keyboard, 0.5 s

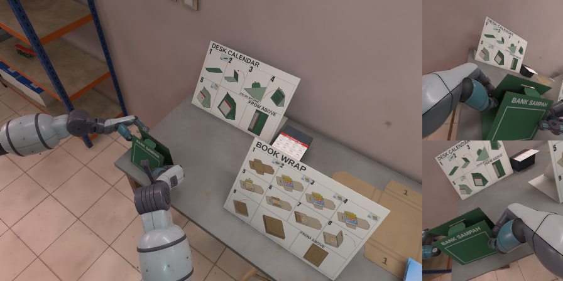R -161 887 538, -53 63 57, 84 31 44, 0, tips 21 49 152, 25 66 155, 9 56 78. L -234 899 675, 71 54 -45, -54 1 -84, 0, tips 22 -49 153, 30 -66 153, 6 -69 155. Base. Camera 958, 3 79 61, 100 -3 0

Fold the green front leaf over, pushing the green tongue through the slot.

R> w1 L> a2 s2 i2 l2
